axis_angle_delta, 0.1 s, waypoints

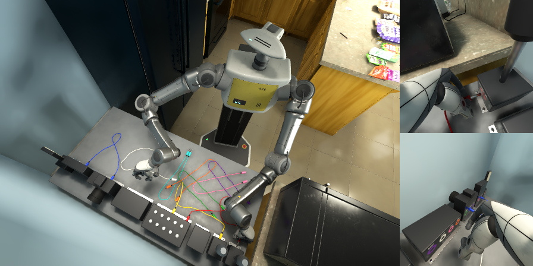R 600 -485 161, 38 1 -93, 0 -100 -1, 10, tips 17 32 122, 18 70 123, 7 46 80, -11 43 71. L 784 84 48, 27 -30 -92, -21 -95 25, 0, tips 19 -44 122, 18 -66 123, 7 -49 67, -11 -46 60. Base. Camera 821 -169 1229, -47 -6 -88, -19 98 4

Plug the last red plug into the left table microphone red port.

right position: -0.1 0.0 0.1; rotation: -0.14 -0.99 -0.09 0.1; gripper: 1.0; thumb: 0.0 -0.1 0.1; index: 0.0 0.0 0.0; middle: 0.0 0.0 0.0; ring: 0.0 0.0 -0.1
left position: -0.9 0.2 0.0; rotation: 0.00 1.00 0.01 0.3; gripper: 0.0; thumb: 1.0 -3.1 -2.1; index: 0.8 3.2 -2.1; middle: 0.0 0.0 0.0; ring: 0.0 0.0 -0.1
base: 0.0 0.0 0.0
